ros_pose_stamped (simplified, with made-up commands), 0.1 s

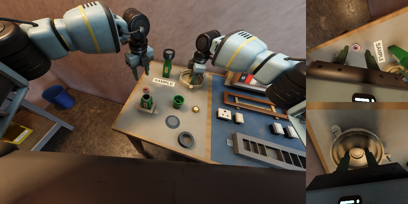R 659 -190 838, 0 1 -100, -100 4 0, 45. L 588 85 914, 1 1 -100, 64 -77 0, 50. Base. Camera 202 4 1250, 56 4 -82, 6 -100 0
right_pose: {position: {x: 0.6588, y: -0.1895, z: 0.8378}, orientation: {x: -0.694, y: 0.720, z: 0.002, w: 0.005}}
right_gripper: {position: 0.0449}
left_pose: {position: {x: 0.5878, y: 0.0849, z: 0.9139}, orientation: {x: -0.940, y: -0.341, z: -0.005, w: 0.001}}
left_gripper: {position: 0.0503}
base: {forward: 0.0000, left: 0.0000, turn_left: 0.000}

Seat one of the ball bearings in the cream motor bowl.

right_pose: {position: {x: 0.6589, y: -0.1895, z: 0.8665}, orientation: {x: -0.694, y: 0.720, z: 0.001, w: 0.005}}
right_gripper: {position: 0.0350}
left_pose: {position: {x: 0.5799, y: 0.0773, z: 0.8913}, orientation: {x: -0.940, y: -0.341, z: -0.005, w: 0.002}}
base: {forward: 0.0000, left: -0.0001, turn_left: 0.000}
